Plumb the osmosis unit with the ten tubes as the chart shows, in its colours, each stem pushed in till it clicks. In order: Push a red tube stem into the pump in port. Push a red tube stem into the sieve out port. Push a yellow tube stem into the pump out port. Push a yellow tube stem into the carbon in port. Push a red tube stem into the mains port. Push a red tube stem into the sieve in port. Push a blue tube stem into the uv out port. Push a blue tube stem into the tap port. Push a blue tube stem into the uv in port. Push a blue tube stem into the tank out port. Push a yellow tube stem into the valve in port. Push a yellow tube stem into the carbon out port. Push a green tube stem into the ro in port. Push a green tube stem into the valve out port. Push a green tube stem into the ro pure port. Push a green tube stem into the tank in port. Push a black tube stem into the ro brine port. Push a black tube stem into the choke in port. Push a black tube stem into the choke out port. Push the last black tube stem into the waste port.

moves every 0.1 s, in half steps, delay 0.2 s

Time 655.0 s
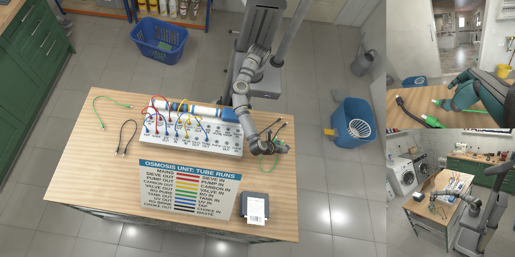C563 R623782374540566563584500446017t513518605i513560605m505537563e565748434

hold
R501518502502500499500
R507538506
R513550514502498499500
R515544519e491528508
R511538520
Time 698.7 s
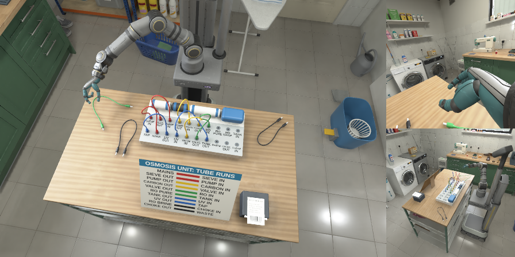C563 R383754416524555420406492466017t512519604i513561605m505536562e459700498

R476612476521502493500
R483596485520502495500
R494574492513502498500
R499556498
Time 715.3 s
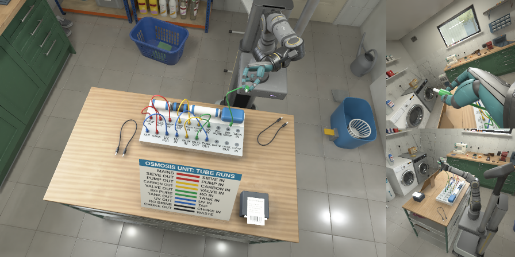C563 R551665372460531414409501542002t513528604i513549606m505537553e591683474

R511518476t502513496i502487495
R505508489500504500500t502511497i501489496
hold
hold
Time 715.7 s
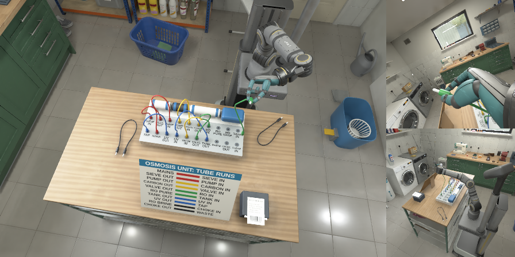C563 R554669367454531417413500549003t514528604i514549606m505537553e589687465

Rt501511496
hold
hold
hold
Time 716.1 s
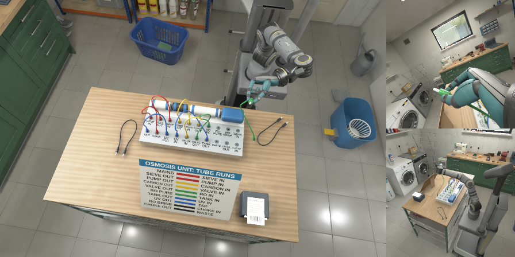C563 R554669367454531417413500549003t514528604i514549606m505537553e589687465

hold
hold
hold
hold
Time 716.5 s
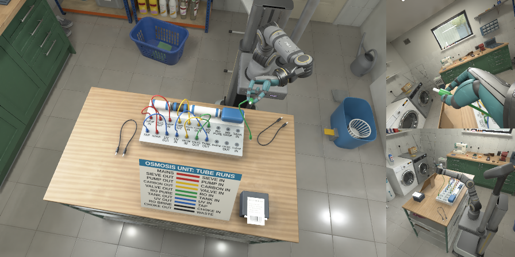C563 R554669367454531417413500549003t514528604i514549606m505537553e589687465

hold
hold
hold
hold
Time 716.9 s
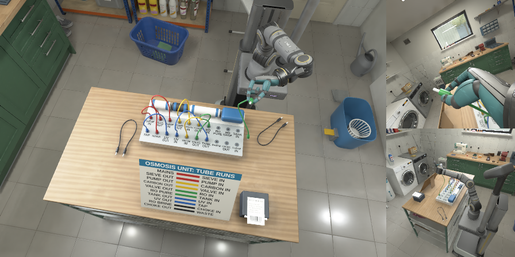C563 R554669367454531417413500549003t514528604i514549606m505537553e589687465

hold
hold
hold
hold
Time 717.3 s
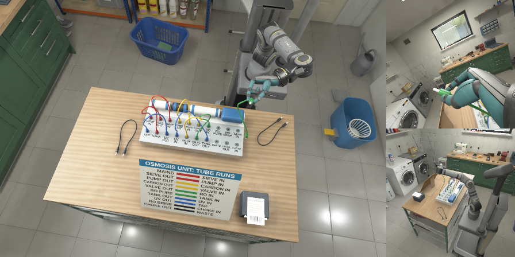C563 R554669367454531417413500549003t514528604i514549606m505537553e589687465

hold
hold
hold
hold
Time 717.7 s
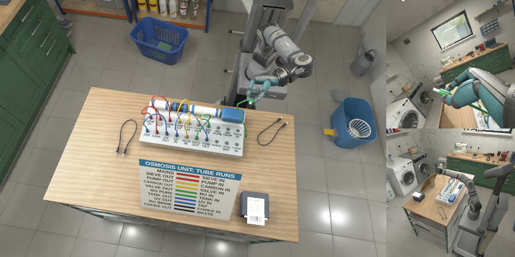C563 R554669367454531417413500549003t514528604i514549606m505537553e589687465

hold
hold
hold
hold
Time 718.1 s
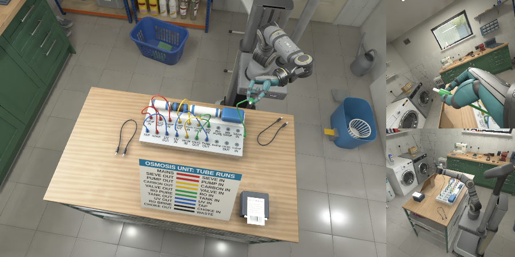C563 R554669367454531417413500549003t514528604i514549606m505537553e589687465

hold
hold
hold
hold
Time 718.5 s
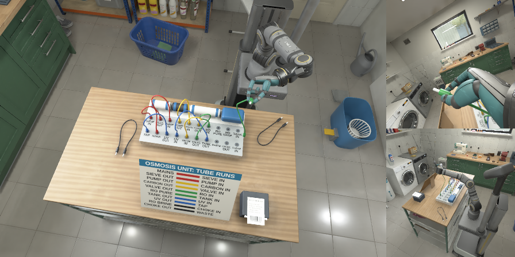C563 R554669367454531417413500549003t514528604i514549606m505537553e589687465

hold
hold
hold
hold
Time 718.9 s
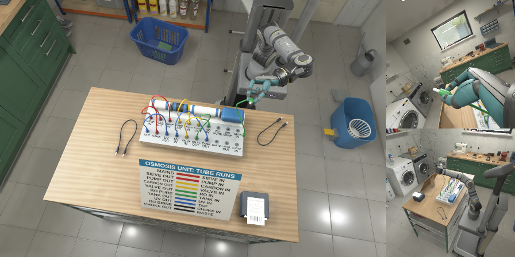C563 R554669367454531417413500549003t514528604i514549606m505537553e589687465

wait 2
Re512496501
Re526492505
Re536490506
Re536490506
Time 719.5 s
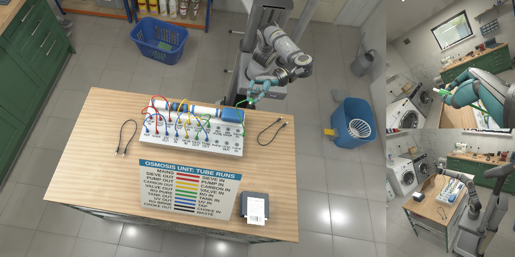C563 R554669366454531417413500549003t514528604i514549606m505537553e591686466

Re532492505
Re529494502
Re527496501
Re525496501
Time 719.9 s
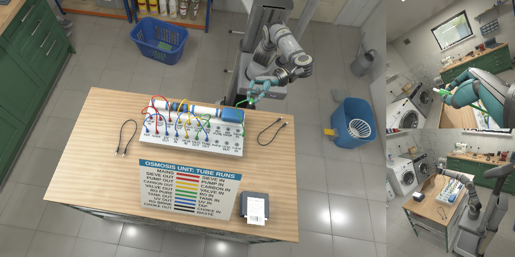C563 R554669367454531417413500549003t514528604i514549606m505537553e597685467

Re525496501
hold
Re523498498
hold
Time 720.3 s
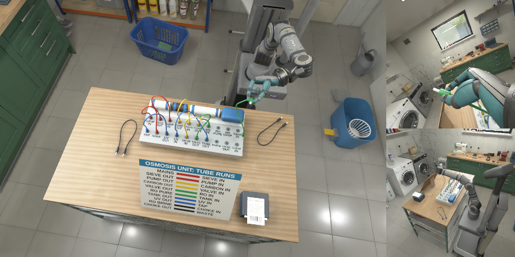C563 R554669367454531417413500549003t514528604i514549606m505537553e601684467

Re526500497
R498502501
R495520509
R490542520
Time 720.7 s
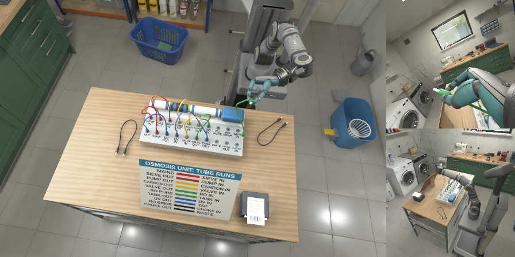C563 R554669367454531417413500549003t514528604i514549606m505537553e604684467

R487576530
R487600530t502513496i502486495
R492622523t502515495i503484494
R494628513504500499500t502518494i503482493
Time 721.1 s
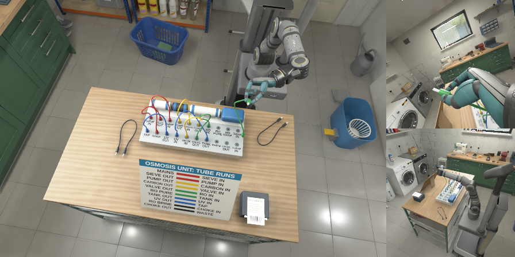C563 R553678370454531417413500549003t514528604i514549606m505537553e604681475

R497618503521498493500t502520492i502480491
R496602499538496490500t503521491i500477489
R495588496554492484500t505522491i499476488
R494580498561492484500i502477489
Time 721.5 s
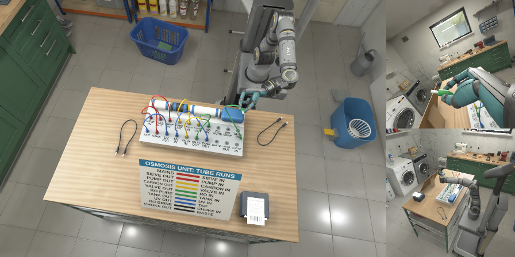C563 R552699373455536418412498548001t512529604i518549606m505537553e604681476

R494576500566490481500t506522490
R492574506566490481500t505520492i504481492e503510461
R491574510566490481500t503513495i502487495e501512461
R489574516565490483500t502515495i503485494
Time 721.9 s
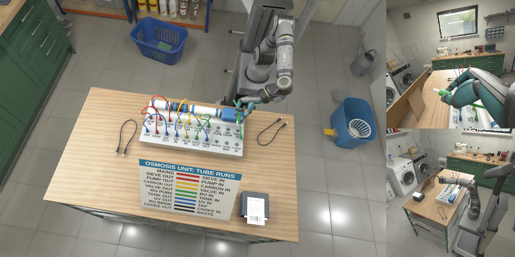C563 R551715373463567436409490541002t514529604i513549606m505537553e604683471

R486572521565490483500t500510497i502489497
R482572526565490483500i502489496
R481568530565490483500
R480566534565490483500
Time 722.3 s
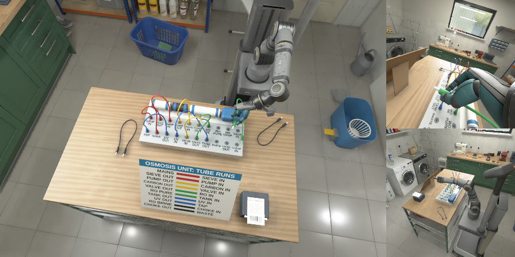C563 R550729377475590465406485531003t516528604i514549606m505537553e603685463

R479564538566490481500
R478564542566490481500
R477564543565490483500
R478566542565490483500
